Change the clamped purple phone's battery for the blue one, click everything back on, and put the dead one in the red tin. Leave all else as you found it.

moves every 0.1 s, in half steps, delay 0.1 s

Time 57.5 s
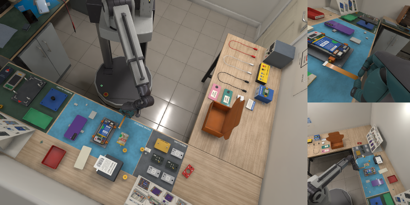C566 R484808355489594467408503540000t518536605i519558604m507533575r492529568l483531560e508755385

hold
hold
hold
R483500493
R467500485498500499500
R452502479496500499500
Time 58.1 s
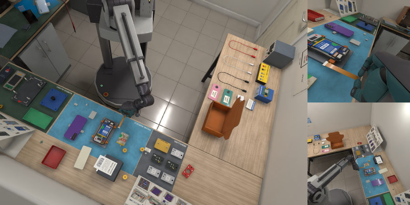C566 R483807354489594467408503540000t518536605i519558604m507533575r492530568l483531561e507752385

R443502476496500499500
R439500475496500499500m500500501r500500499
R438500472496500501500t499503497i500496498m500499500
R436500471496500501500t499504497m500500499r500500497l501500499
R438500472496500501500i501495497m500500497r500500496l501500498
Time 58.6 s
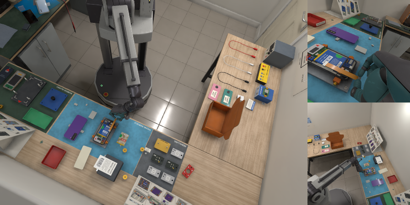C566 R468807348490593464408505540000t518536605i519558604m507533576r492530568l483531561e494753381

R443504476496500501500t500505496i501494496m500500496l501500497
R452508481t500506496i501493496m500500496r499500496
R465514485498500499500i501493496
R478518489t500505497i501494497l501501499
R489514494t500502498i501496498l501500500
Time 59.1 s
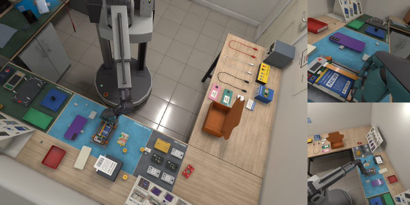C566 R453809342490592462408507539000t518536604i519558604m507533571r492529565l483530558e482754377

Ri501497498m500500502r499500500l501500502
R498500499m500500504r500500502l501500504
Rm500500504
Rm500500503r500500502l501501504
R500502500499500502500
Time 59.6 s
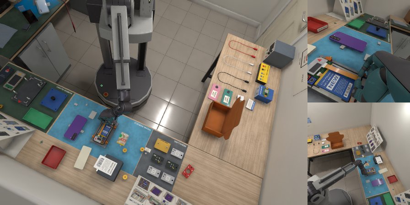C566 R452810341490592461408507539000t518536604i519558604m507533574r492529567l483531559e481756376

R499504502499500504500
R497506501
R498508499499500502500
hold
hold
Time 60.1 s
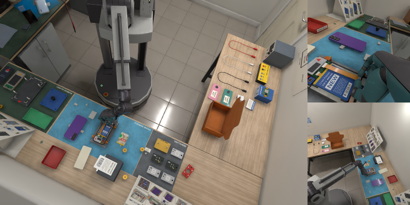C566 R452811341488591461408505539000t518536604i519558604m507533575r492529569l483531561e482758377

hold
R501500498500504500500
R501498498500508500500
R501498498
R501500498
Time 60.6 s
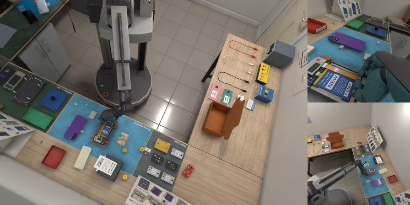C566 R452811341487591461409505542000t518536604i519558604m507533575r492529569l483531561e483758376

R501502498
hold
R498502499
hold
hold
hold
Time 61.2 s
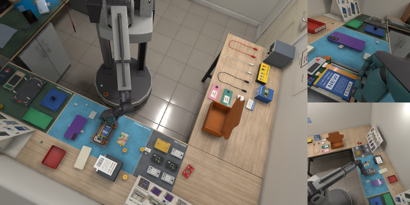C566 R452812341487591461410505542000t518536604i519558604m507533575r492529569l483531561e483758375

Rt500501499i500498499m500500501l500500501
Rt500500499i500501500m500500501r500500501l500500501
Rt500499500m500500499r501500500l501500500
Rm500500499r500500499l501500500
Rt500497501i500502501m500500501r500500501l500500501
Rt500495500i499505501m500502507r499500503l500500504
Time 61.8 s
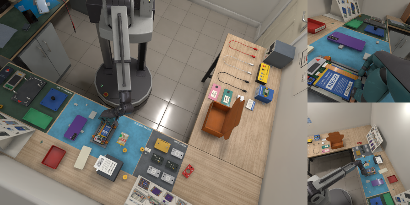C566 R452812341487591461410505542000t518535604i519559604m507533575r493529569l483531561e483758375

Rt500496500m500502508r499502505l500500505
Rm499503508r499502505
Rm499502506r500501503
Rm500501503r500501503l500501502
Rm500501502l500501502
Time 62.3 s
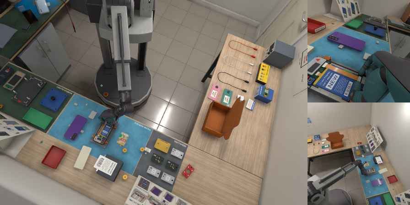C566 R452812341487591461410505542004t518531604i518564605m506536585r492531575l482531566e483758375

Rr500500502l500501502
Rr500500502l500501504
R498498499m500500501
hold
R499498497
R499492497
R499480497
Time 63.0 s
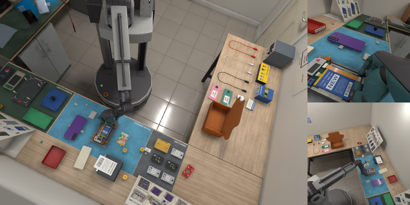C566 R452811341487591461410505542004t518531604i518564605m506536587r492532579l482532570e483758375

R495472494504498501500
R490468486510498501500
R489472482512498502500
R490476484510498501500
R493484489506498502500
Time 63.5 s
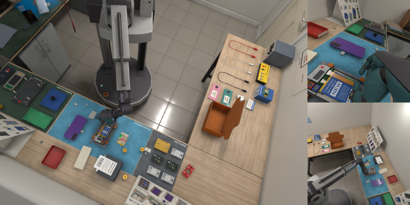C566 R451803339486593467409501541004t518531604i518564605m506536587r492532579l482532570e482751371

R495494494502498501500
hold
hold
Ri499501500
Rt512506503i499506503m500502505r499500501
Rt534522500i497536508m498523527r498506514l499501505
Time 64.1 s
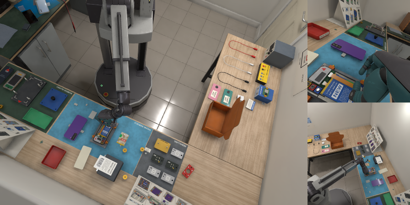C566 R450802338486594468408500540005t518531604i518565605m506536587r492532579l482532570e481750370

Rt545539490i503559500m496572534r494545538l492519525
Rt536552476i508562488m497600512r493584531l481554530
Rt511554468i508543480m500590486r493596504l480575513
Rt493540474i507520485r496567483l484569489
Ri503505495m502511492r499530482l493533487
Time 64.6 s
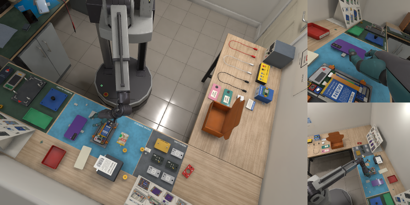C566 R450802338486594468408500540031t569591581i524635598m503639608r483619611l463592600e481750370

Rt491504500i499490510m500497503r500509492l499509493
Rt496487510i492463525m499466519r500488508l500497502
Rt490471514i492434526m500418510r503439518l505470514
Rt479459509i496425513m502403485r506409498l514436504
Rt469456497i499450502m502428472r508415473l518427483
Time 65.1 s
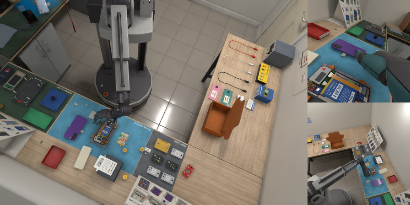C566 R450802338486594468408500540000t551586586i517591622m503590623r484601616l462598598e481750370

Ri500476497m502469474l512449474
Rt484480497i499493499m501492489r501483479l508478475
Rt494492497i500496499m501495492r501495492
R499502497m501497493r501497493l503498494
R496508486t499498498i501496499m500498497r501498494
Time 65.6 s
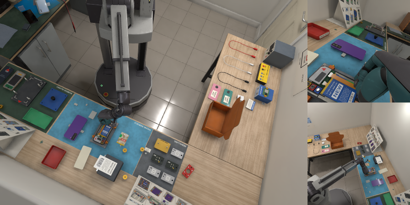C566 R450802338486594468408500540000t522546581i517553620m506538591r491533583l480532573e481750370

R493516475m500499497l501500498
R494520473l500500499
R494520479
R497516489
R499514496
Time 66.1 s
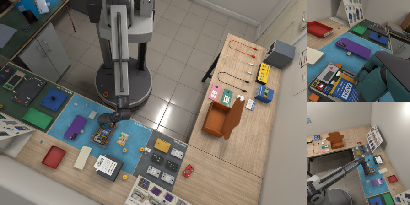C566 R449807332486594468408500540000t522545580i518550619m506537589r491531578l481532571e480753364

R498514499
R498514499
R500520500
R501522498i499502501
R503522497i499503501
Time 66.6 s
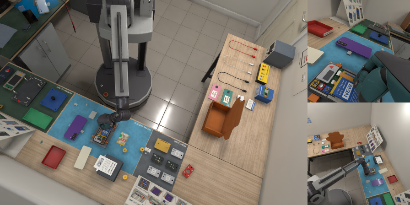C566 R448808332486594468409500540000t522545580i519547618m506537588r491531578l481532571e480756364

R503520497i499505501
R503508497i498505502
R504496499
R505482510
R504472520i499503501
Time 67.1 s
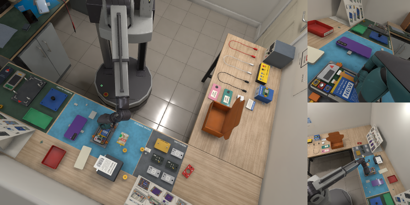C566 R449807333486594468408500540000t522545580i517551620m506537588r491531578l481532571e480755364

R503474524i500499500
R502482521i500498499
R500490513
hold
Ri500499500
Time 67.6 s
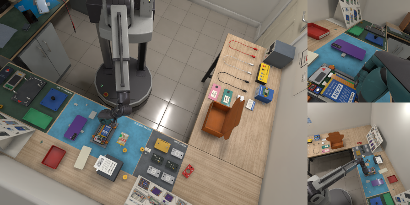C566 R450802338486594468408500540000t522545580i518550619m506537588r491531578l481532571e481750370

Ri500498499
R496500499i500498500
R482500498i500501500
R465500499497500501500
R448502500
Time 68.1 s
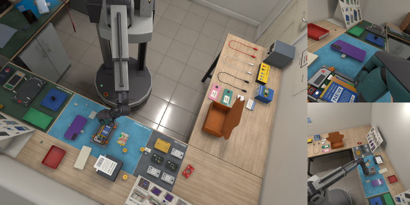C566 R447802338486594468408500540000t522545580i518549619m506537588r491531578l481532571e480750370

R433502500497500501500
R420500500495500503500
R414500500495500503500
R412500500495500503500
R414500500495502503500
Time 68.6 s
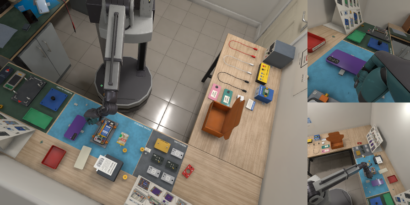C566 R427802338485592465408500540000t522545580i518550619m506537588r491531578l481532571e464750371

R422502501
R430502501497500503500
R446500500
R462500501497500501500
R479500500
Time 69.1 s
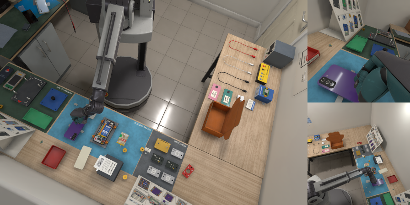C566 R408802338483591462409500540000t522545580i518550619m506537588r491531578l481532571e448751373

hold
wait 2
Rt499500502i499502501
Rt498497514i498516503
Rt496479535i497535503
Rt494458539i498546499l501500500
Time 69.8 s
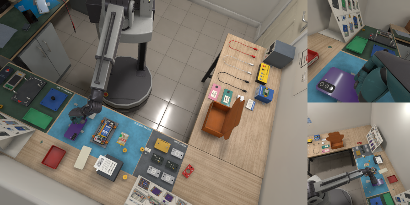C566 R406802338483591462409500541000t521544587i516558622m506537588r491531578l481532571e446751373

Rt495448528i500539496
Rt498464511
Rt499480501
hold
Rl501501500
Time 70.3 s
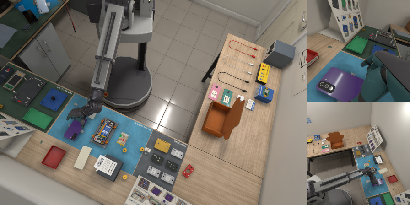C566 R406802338483591462409500541063t515492622i516603619m506537587r491531578l481532571e446751373

R499510497t500503500i500497501
R499524497498500499500t500514502i500488503m500499498r500500499l501500499
R497536497499500497500t500501500i500499500m500500499r499500500l501500500
R497544495t500502500i500498500r499500500
R499542496499500497500t501520500i501482503m500499498r500499497l501500498
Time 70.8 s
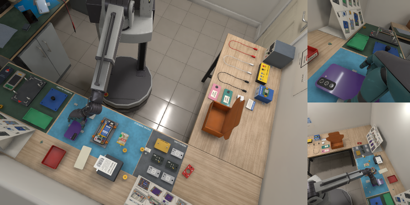C566 R406808338484591461409501541055t515497623i516598620m506536586r491531578l482532570e446755373

R499532497t500498499i500503499m500500501r501500500l501500501
R498518499t500498499i500504499
R500510500t499489498i499509497r500500501
Rt499491499i500503499
Rt499491499i500501500
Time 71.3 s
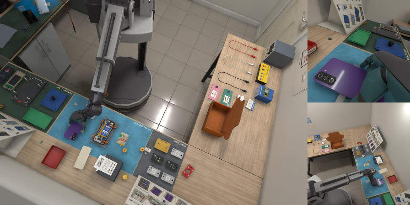C566 R406814338485590460409503540056t516497622i516600619m506536587r492531578l482532570e445761372

Rt499497499
Rt500501500
Rt500503501i500501500
Rt500506501i500498501
Rt500506500i500496501
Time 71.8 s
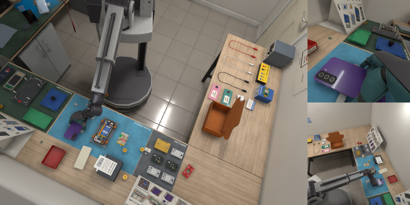C566 R406814337485590460409502540060t515493622i516601620m506536587r491531578l482532571e445761372

Rt500504500
Rt500504500i499496501
Rt500505500i499499500
Ri500499500
Rt500504500i500498501
Rt500504500i501500500
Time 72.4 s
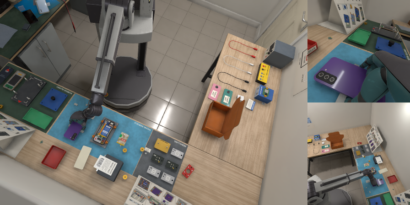C566 R406814337485590460409502540049t515502622i515596621m506536587r491531578l482532571e445761372

hold
Rt500499500i500501500
Rt501507500i500492501m500500499r500500498l500500499
Rt501516500i500482503m500498496r500499496l501499497
Rt502524498i501477502l502499496
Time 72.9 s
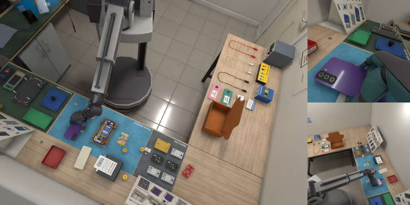C566 R406814337485590460409502541046t515504622i516594621m506536586r491531578l482532570e445761372

Rm500498496r500499496l502500496
Rt502525497i501477501m500498496r500499496l502500496
R498500499m500498496r500499496l501499496
R498494499m501499496r500499496l501499496
R499486497m501499496r500499496l501499496
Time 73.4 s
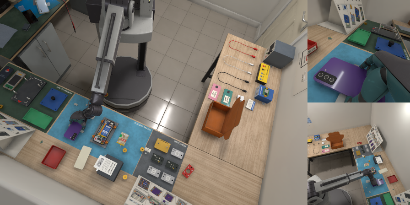C566 R406814337485590460409502540042t515505622i516592622m506533580r492530572l483530563e445761372

R501478498m500499496r500499496l501500497
R500470500m500499496r500499496l501500497
R498466499m500499496r500499496
R499470497
R501484498t501524497m500500497r500500496l500501499
